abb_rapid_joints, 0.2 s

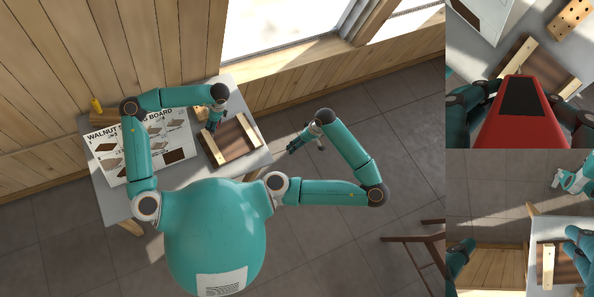R joints 104 136 -59 132 122 -93 -84, 283 -411 235, 0 0 -100, -34 94 0, 110, tips 0 -64 146, 12 63 146, -12 63 147. L joints 138 38 -76 97 -67 92 57, 412 -54 245, 1 -1 -100, 83 -55 2, 35, tips 0 27 145, 12 -26 146, -12 -26 146. Torso joints 374. Base. Camera -142 99 1359, 36 -14 -92, -14 -99 9
T_ROB_R: MoveAbsJ [103.5,135.5,-58.9,132.2,122.1,-93.4,-83.5], vmax, fine, tool0;
T_ROB_R: g_MoveTo 110.0;
T_ROB_R: Set_thumb [0.0,-64.2,145.9];
T_ROB_R: Set_index [11.5,63.2,146.4];
T_ROB_R: Set_middle [-11.5,62.6,147.0];
T_ROB_L: MoveAbsJ [138.3,37.7,-75.9,96.8,-66.9,92.3,57.1], vmax, fine, tool0;
T_ROB_L: g_MoveTo 35.4;
T_ROB_L: Set_thumb [0.0,26.6,144.6];
T_ROB_L: Set_index [11.5,-25.9,146.1];
T_ROB_L: Set_middle [-11.5,-25.9,146.2];
Set_torso [373.5];
Set_base [0.0,0.0,0.0];

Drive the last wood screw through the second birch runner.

T_ROB_R: g_MoveTo 109.9;
T_ROB_R: Set_thumb [0.0,-64.3,145.9];
T_ROB_R: Set_index [11.5,62.9,147.2];
T_ROB_R: Set_middle [-11.5,63.0,146.9];
T_ROB_L: MoveAbsJ [140.2,35.8,-74.4,102.3,-64.7,90.8,65.0], vmax, fine, tool0;
T_ROB_L: g_MoveTo 20.5;
T_ROB_L: Set_thumb [0.0,-5.6,130.8];
T_ROB_L: Set_index [11.5,0.0,137.1];
T_ROB_L: Set_middle [-11.5,0.0,137.2];
Set_base [-0.1,0.1,0.0];
